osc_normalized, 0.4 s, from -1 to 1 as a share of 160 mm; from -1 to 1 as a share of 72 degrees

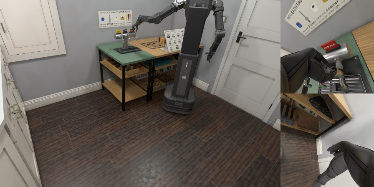R 163 -300 721, -7 -18 -98, 99 13 -10, 81, tips 13 -10 103, 18 89 104, 3 90 105, -11 90 102, -24 88 86. L 145 751 1009, 0 0 -100, -22 -97 0, 11, tips 13 -23 104, 13 -56 106, 6 -37 62, -8 -34 55, -18 -33 50. Base. Camera -2115 144 1515, 82 17 -55, 24 -97 5

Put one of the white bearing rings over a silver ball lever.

[0.000, 0.000, 0.000, 0.000, 0.000, 0.000, -1.00, 0.000, 0.000, 0.000, 0.000, 0.000, 0.000, 0.000, 0.000, 0.000, 0.000, 0.000, 0.000, 0.000, 0.000, 0.000, 0.005, -0.002, 0.116, 0.000, 0.000, 0.000, 0.72, 0.000, 0.000, 0.000, 0.000, 0.000, 0.000, 0.000, 0.000, 0.000, 0.000, 0.000, 0.000, 0.000, 0.000, 0.000, 0.000, 0.000, 0.000]
